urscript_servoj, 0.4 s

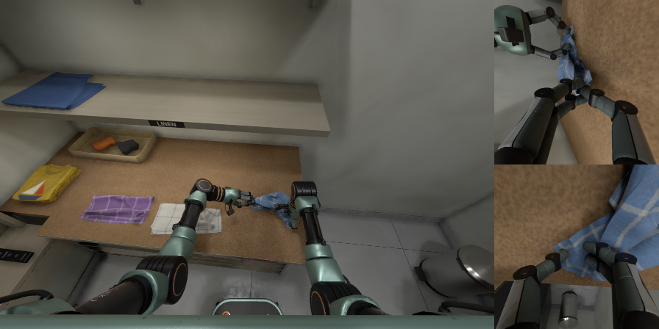R joints 9 -7 82 -6 -90 -2, 470 -185 818, 2 2 -100, 100 6 2, 22, tips 0 -21 146, 12 17 146, -12 19 146. L joints 19 -7 58 53 -74 -96, 526 -24 870, 10 -84 -53, -6 52 -85, 0, tips 0 14 143, 12 3 145, -12 11 140. Torso joints 836. Base. Head 0 50. Camera 130 0 1593, 64 0 -77, 0 -100 0
servoj([0.1535, -0.1223, 1.4378, -0.1018, -1.5728, -0.0435]) # right
rq_move(211) # right
set_thumb([0.000, -0.021, 0.146]) # right
set_index([0.012, 0.017, 0.146]) # right
set_middle([-0.012, 0.019, 0.146]) # right
servoj([0.3335, -0.1254, 1.0054, 0.9282, -1.2966, -1.6721]) # left
rq_move(255) # left
set_thumb([0.000, 0.014, 0.143]) # left
set_index([0.012, 0.003, 0.145]) # left
set_middle([-0.012, 0.011, 0.140]) # left
set_torso([0.836])
set_base([0.000, 0.000, 0.0000])
set_head([0.0016, 0.8712])

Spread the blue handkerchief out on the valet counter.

servoj([0.1694, -0.1204, 1.4126, -0.0984, -1.5613, -0.0402]) # right
rq_move(237) # right
set_thumb([0.000, -0.014, 0.146]) # right
set_index([0.012, 0.009, 0.146]) # right
set_middle([-0.012, 0.013, 0.146]) # right
servoj([0.3350, -0.1255, 1.0029, 0.9281, -1.2961, -1.6722]) # left
set_thumb([0.000, -0.003, 0.134]) # left
set_index([0.012, 0.019, 0.136]) # left
set_middle([-0.012, 0.017, 0.136]) # left
set_base([0.000, 0.000, 0.0003])
